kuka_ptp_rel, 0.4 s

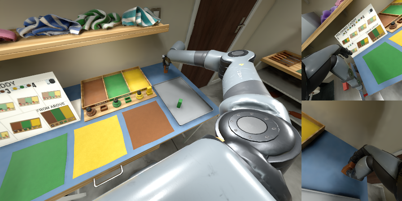R joints 66 69 -81 69 74 -39 38, 723 -466 908, 0 0 -100, 98 -22 0, 17, tips 17 28 123, 25 62 125, 6 61 125, -13 42 56. L joints -42 61 71 122 91 -86 -4, 321 566 1106, 1 0 -100, -100 1 -1, 96, tips 17 13 122, 29 -106 123, 6 -107 125, -18 -107 121. Torso joints 644. Base. Head -26 52. Camera 118 -33 1392, 56 -27 -78, -44 -90 0

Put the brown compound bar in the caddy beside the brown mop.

R: PTP_REL {A1 -4.49, A2 14.61, A3 0.86, A4 24.79, A5 -11.56, A6 -0.06, A7 14.36}
R: GRIP(2.0)
